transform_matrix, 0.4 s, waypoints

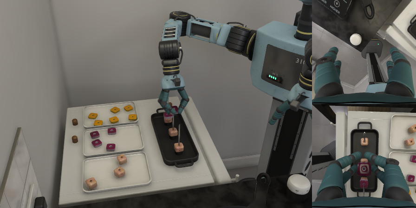R 423 -259 148, 22 34 -91, 84 -55 0, 5, tips 19 -13 128, 19 8 127, -19 22 130, -19 -22 130. L 398 164 284, 0 0 -100, 0 -100 0, 112, tips 19 66 131, 19 -66 131, -19 -66 131, -19 66 131. Base. Camera 1164 384 837, -59 -59 -56, -70 71 -1
right matrix: 0.501 0.837 0.219 0.423 0.764 -0.547 0.342 -0.259 0.406 -0.004 -0.914 0.148; gripper: 0.005; thumb: 0.019 -0.013 0.128; index: 0.019 0.008 0.127; middle: -0.019 0.022 0.130; ring: -0.019 -0.022 0.130
left matrix: 1.000 0.000 -0.002 0.398 0.000 -1.000 0.001 0.164 -0.002 -0.001 -1.000 0.284; gripper: 0.112; thumb: 0.019 0.066 0.131; index: 0.019 -0.066 0.131; middle: -0.019 -0.066 0.131; ring: -0.019 0.066 0.131
base: 0.000 0.000 0.000

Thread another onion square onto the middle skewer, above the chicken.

right matrix: 0.502 0.837 0.217 0.423 0.763 -0.547 0.344 -0.259 0.407 -0.007 -0.913 0.156; gripper: 0.028; thumb: 0.019 -0.024 0.130; index: 0.019 0.024 0.130; middle: -0.019 0.023 0.130; ring: -0.019 -0.023 0.130
left matrix: 1.000 0.000 -0.001 0.399 0.000 -1.000 0.001 0.163 -0.001 -0.001 -1.000 0.284
